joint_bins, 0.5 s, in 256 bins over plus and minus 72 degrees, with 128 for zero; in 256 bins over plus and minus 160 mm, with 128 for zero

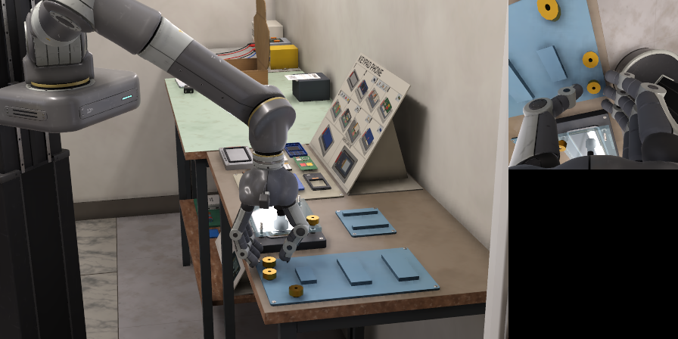R joints 44 68 55 103 125 -62 41, 595 -30 841, -1 0 -100, -93 -36 1, 37, tips 0 -31 175, 30 28 178, 0 29 178, -30 28 178. Torso joints 836. Camera 1349 -1352 1523, -48 81 -32, 86 50 -2

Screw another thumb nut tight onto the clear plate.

127 130 127 127 126 129 128 58 128 131 129 128 126 128 128 126 128 128 127 128 128
